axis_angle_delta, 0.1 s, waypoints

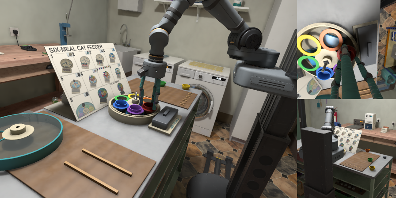R 480 319 71, -1 1 -100, -88 -48 0, 62. Base. Camera 218 1019 409, 33 -86 -39, -90 -41 13

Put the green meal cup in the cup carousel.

position: 0.2 -1.1 2.5; rotation: -0.37 -0.92 0.14 0.6; gripper: 7.2
base: 0.0 0.1 0.0
